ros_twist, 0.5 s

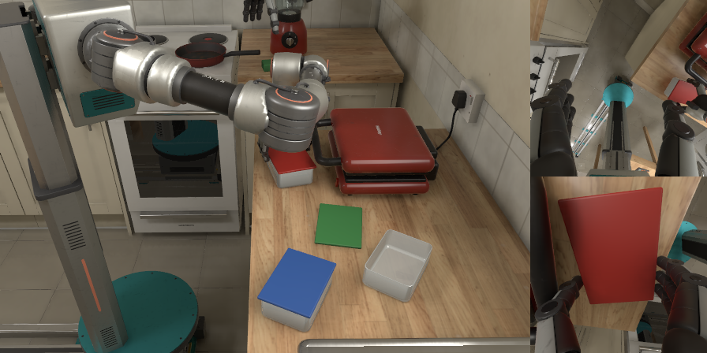R 465 -263 61, 0 -1 -100, -97 23 -1, 104, tips 0 -61 146, 23 61 147, 0 61 147, -23 61 146. L 557 37 320, 0 0 -100, 0 -100 0, 126, tips 0 76 145, 23 -74 147, 0 -74 147, -23 -74 147. Base. Camera -82 -1187 719, 38 73 -57, 88 -47 -1

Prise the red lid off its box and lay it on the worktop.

right_twist: {linear: {x: -0.001, y: 0.000, z: 0.013}, angular: {x: 0.00, y: 0.00, z: 0.00}}
right_gripper: {position: 0.085}
right_thumb: {thumb_x: 0.000, thumb_y: 0.061, thumb_z: -0.004}
right_index: {index_x: 0.000, index_y: -0.033, index_z: 0.003}
right_middle: {middle_x: 0.000, middle_y: -0.033, middle_z: 0.003}
right_ring: {ring_x: 0.000, ring_y: -0.033, ring_z: 0.002}
left_twist: {linear: {x: 0.000, y: 0.000, z: 0.000}, angular: {x: 0.00, y: 0.00, z: 0.00}}
left_gripper: {position: 0.126}
left_thumb: {thumb_x: 0.000, thumb_y: 0.000, thumb_z: 0.000}
left_index: {index_x: 0.000, index_y: 0.000, index_z: 0.000}
left_middle: {middle_x: 0.000, middle_y: 0.000, middle_z: 0.000}
left_ring: {ring_x: 0.000, ring_y: 0.000, ring_z: 0.000}
cmd_vel: {linear: {x: 0.000, y: 0.000}, angular: {z: 0.000}}
